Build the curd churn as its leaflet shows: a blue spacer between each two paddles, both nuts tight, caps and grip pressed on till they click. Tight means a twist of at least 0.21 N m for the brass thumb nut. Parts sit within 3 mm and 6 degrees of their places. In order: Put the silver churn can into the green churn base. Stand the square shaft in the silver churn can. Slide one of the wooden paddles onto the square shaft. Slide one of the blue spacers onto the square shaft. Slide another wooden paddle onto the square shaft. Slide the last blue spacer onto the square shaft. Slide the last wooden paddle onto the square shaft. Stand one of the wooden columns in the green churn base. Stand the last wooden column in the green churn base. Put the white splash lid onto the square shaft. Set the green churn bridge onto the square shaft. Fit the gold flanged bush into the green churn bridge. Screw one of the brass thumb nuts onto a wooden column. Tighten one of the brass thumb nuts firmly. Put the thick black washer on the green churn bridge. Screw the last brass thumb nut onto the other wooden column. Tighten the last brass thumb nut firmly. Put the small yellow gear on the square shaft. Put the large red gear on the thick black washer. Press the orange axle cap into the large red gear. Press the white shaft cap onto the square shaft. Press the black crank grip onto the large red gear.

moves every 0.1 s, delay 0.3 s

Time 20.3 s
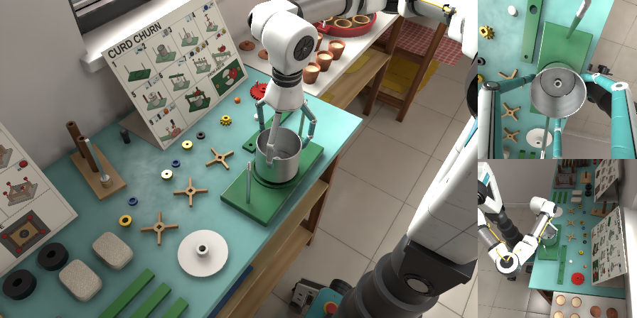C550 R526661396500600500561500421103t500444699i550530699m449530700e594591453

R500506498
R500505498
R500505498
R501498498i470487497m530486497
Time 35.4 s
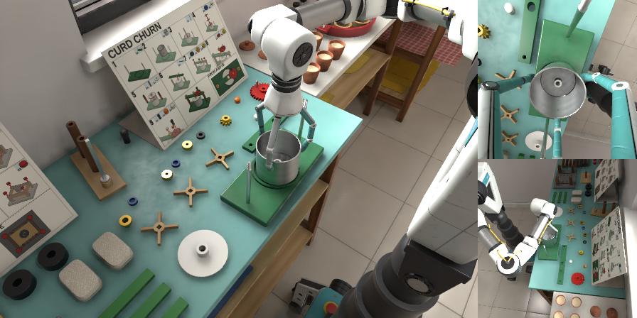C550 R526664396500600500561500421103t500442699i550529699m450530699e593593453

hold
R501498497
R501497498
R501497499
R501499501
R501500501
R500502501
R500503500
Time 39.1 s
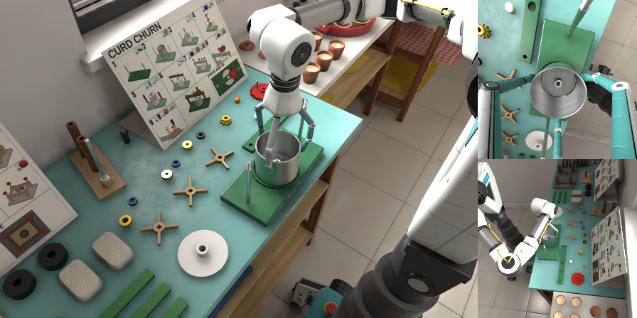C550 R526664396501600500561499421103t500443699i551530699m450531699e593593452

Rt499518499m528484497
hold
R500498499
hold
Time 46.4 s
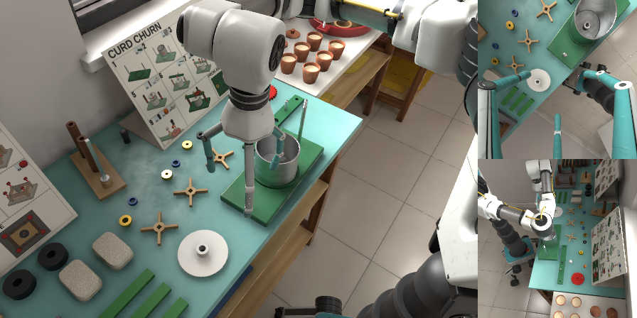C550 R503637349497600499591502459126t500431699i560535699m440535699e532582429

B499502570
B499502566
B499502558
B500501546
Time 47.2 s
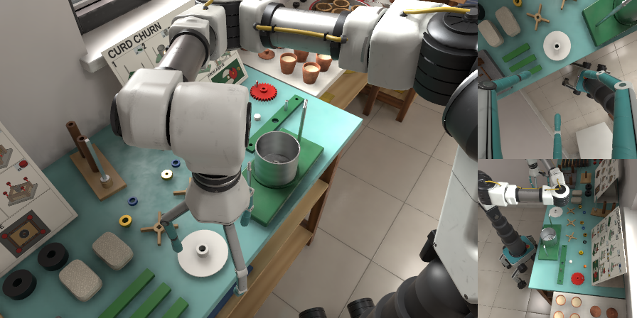C550 R494637314498600498600502492126t500431699i560535699m440535699e496582402

hold
hold
hold
R491498509500498500500
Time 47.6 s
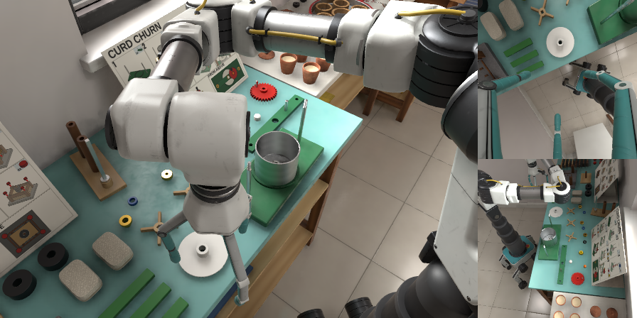C550 R494637312498600498600502494126t500431699i560535699m440535699e493582400

R479497520500496500500t500504500i497499500m503497500
R465497534500492500500t500506500i495497500m505496500
R456496543501488500500t500508500i494496500m507496500
R450496548501486500500t500506500i491494500m506497500
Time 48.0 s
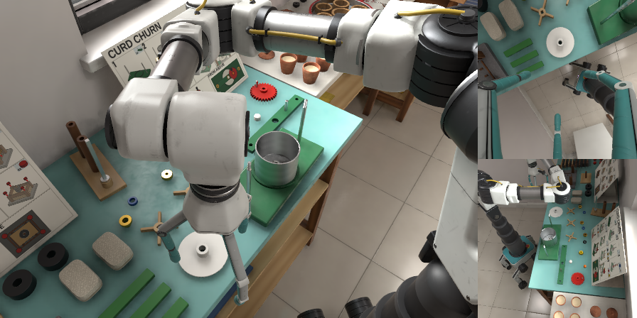C550 R493637313498600498600502495126t500431699i560535699m440535699e495581402

R448496550501484500500t500508500i489494500m507496500
R447496551501484501500t500511500i489494500m509494500
R446496552501484501500t500513500i489494500m511493500
R446496552501484501500t500513500i490494500m511494500
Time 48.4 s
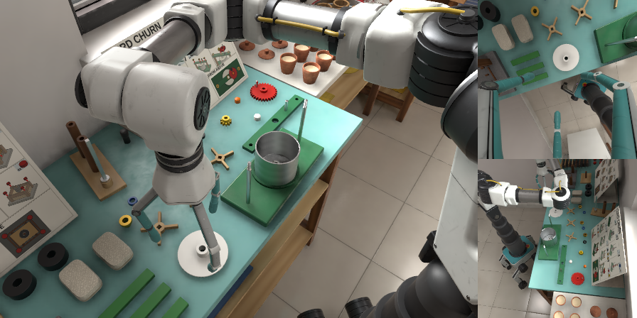C550 R479636326499600498600501508106t500440699i551529699m448530699e502580413

R446496552501484501500t500512500i490495500m511494500
R446497552501485501500t500511500i491495500m510494500
R446497552501485501500t500504500i494497499m505497500
R446497552501485501500i499499500m501500500
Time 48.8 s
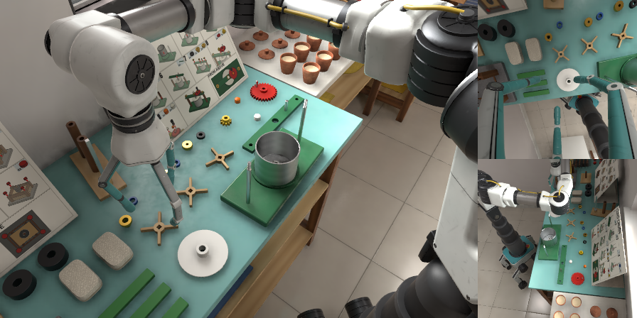C550 R461635343499600498597501525074t500457699i537521699m462522699e508578419

R446496552501485501500t500505500i496498500m504498500
R446496551501485501500t500511501i492495501m509495501e494493495
R447497551501485501500t500511500i490494500m510494500e490492491
R448501550501485500500t500501500i499499500m505497500
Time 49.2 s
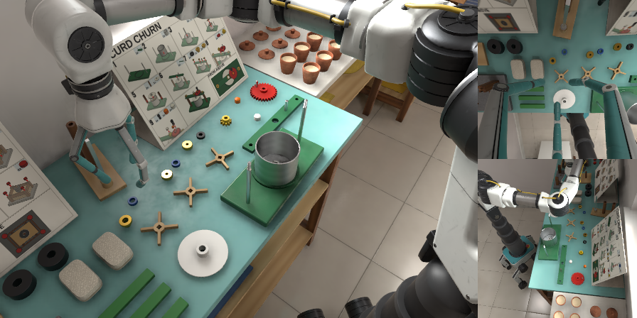C550 R446635358500600499592501539059t500464699i530517699m468518699e509577420

R451504547501485501500t500507498i492495498m508495498
R461510538501487501500t500502500i498499500m502499500
R472513527501490501500t500503501i497499501m502499501
R485511516t500504500i495497499m506496499
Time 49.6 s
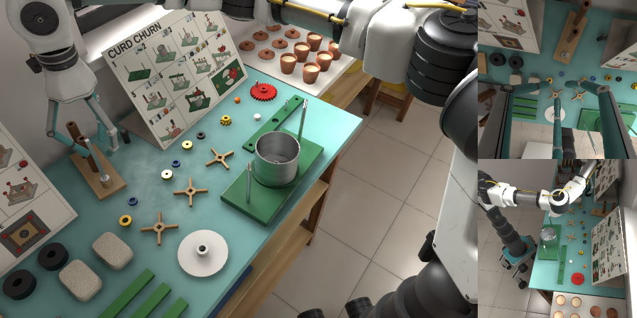C550 R426634376501600499584500555039t500473699i523513699m478513699e504574416

Rt500513496i483490494m518490494
R498502502t500500501i501500500m499501500
R501500500501500501500t500495502
hold
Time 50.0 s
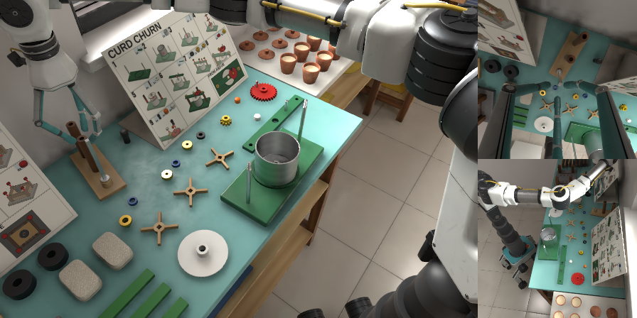C550 R417638385501600499577500563023t500481699i515509698m485508698e502575413

Ri503502501
R502499499
R502507498500498500500
R502516498500497501500
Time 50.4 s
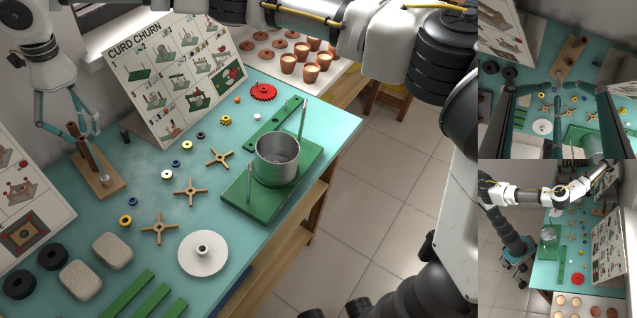C550 R417639386500600500577500564028t500479700i517510699m483510699e502575413

R501526498
R501530499500498501500
R502529499
R501523499
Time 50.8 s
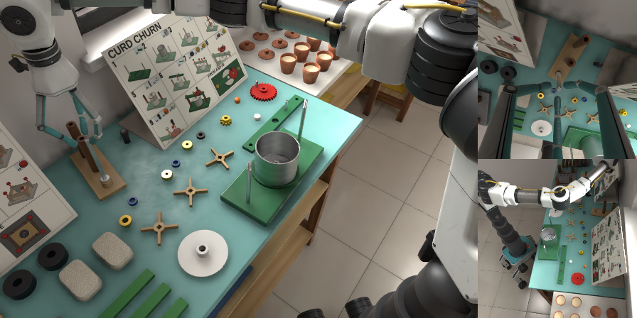C550 R417642385500600500576500565029t500479700i518510699m482511699e502576413

R502515499
hold
hold
Rt500503500i498499500m501499500
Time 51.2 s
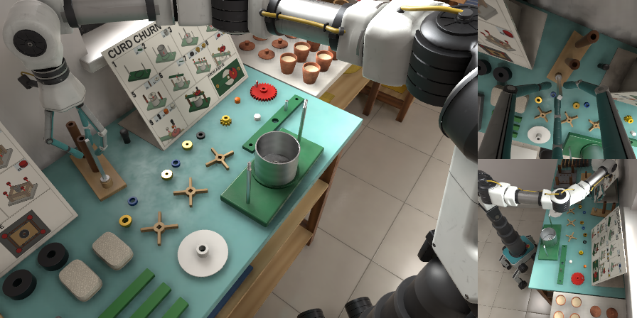C550 R417652385499600500575501566029t500479700i518510699m482511699e503580413

Rt500506500i496498500m503498500
Ri496498500
Rt500506500i496498500m503498500
Rt500506500i496498500m503498500
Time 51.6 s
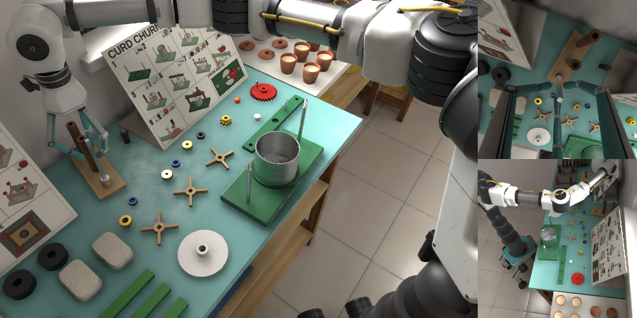C550 R417653385499600500575501566025t500482700i516509699m483510699e503580413

Rt500506500i496498500m503498500
Rt500506500i496498500m503498500
Rt500506500i496497500m503498500
Rt500505499i496497500m503498500
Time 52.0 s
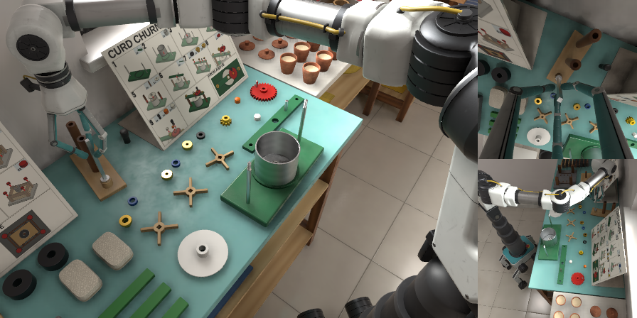C550 R417653385499600500575501566014t500489700i512507699m487508699e503580413

Rt500504500i500499500m504498500
Rt500504499i495498498m504498499
Rt500507497i489495495m509495496
Rt500505497m508496496
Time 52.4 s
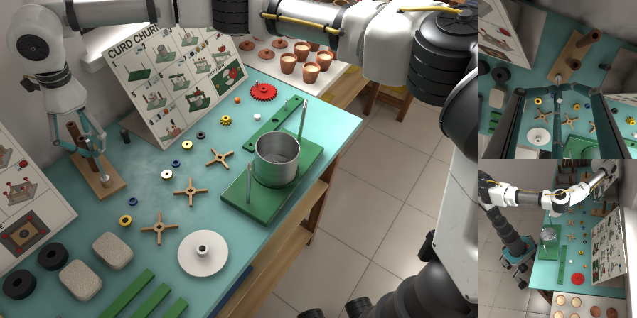C550 R417653385499600500575501566005t500496700i509505700m489506700e503580413

Rt500503498i492496497m507497497
hold
hold
Ri492497497m508498497
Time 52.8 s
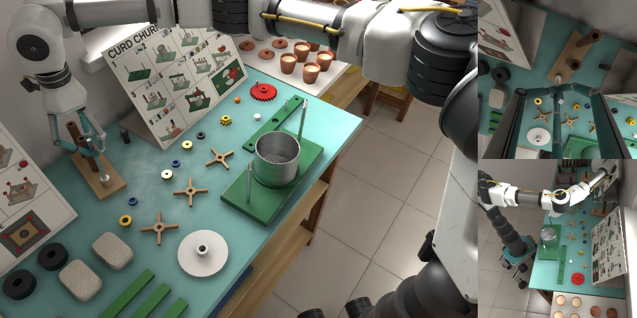C550 R417653385499600500575501566002t500498698i508504699m490505699e503580413

hold
R502497499i491497497
hold
Rm509497497
